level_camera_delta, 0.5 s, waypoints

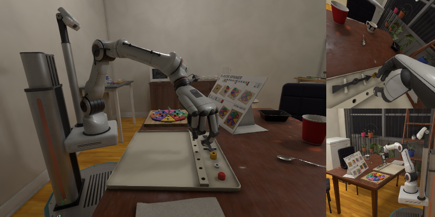R 129 261 532, -2 100 1, 60 2 -80, 30, tips 21 40 177, 34 92 178, 9 92 178, -14 57 94, -30 55 85. Base. Camera 336, -1 26 96, 100 4 0

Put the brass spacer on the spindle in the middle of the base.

R521514460499497498499t500500500i500500500m500500500r500500500l501500499 B500500500
